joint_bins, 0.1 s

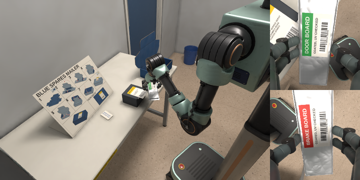R joints -10 37 136 44 -107 75, 353 -278 141, 12 13 -98, 71 -71 0, 51, tips 0 -32 145, 12 36 147, -12 37 146. L joints -5 3 132 16 -109 64, 412 197 137, 29 -20 -93, -57 -82 0, 51, tips 0 35 145, 12 -33 146, -12 -33 146. Torso joints 761. Base. Camera -142 703 750, 63 -43 -64, -60 -79 -6

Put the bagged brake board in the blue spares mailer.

128 127 128 127 127 127 73 128 128 128 128 128 128 128 128 128 128 128 128 128 128 128 73 128 128 128 128 128 128 128 128 128 128 125 120 118
